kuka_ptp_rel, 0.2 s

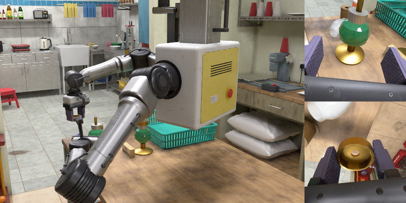R joints 93 -7 -107 59 -79 76 64, 573 115 957, 1 0 -100, -2 100 0, 53. L joints -14 57 -20 128 132 -12 90, 374 202 923, 58 -81 -7, -81 -59 0, 94. Torso joints 336. Base. Camera -612 1037 1400, 60 -76 -25, -78 -62 0

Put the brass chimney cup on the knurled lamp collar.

R: PTP_REL {A1 3.52, A2 1.15, A3 0.32, A4 4.50, A5 2.26, A6 1.07, A7 10.27}
R: GRIP(43.6)
L: PTP_REL {A1 -0.18, A2 -0.15, A3 0.18, A4 -0.14, A5 0.02, A6 -0.22, A7 -0.16}
SET_torso({t1 1.0})
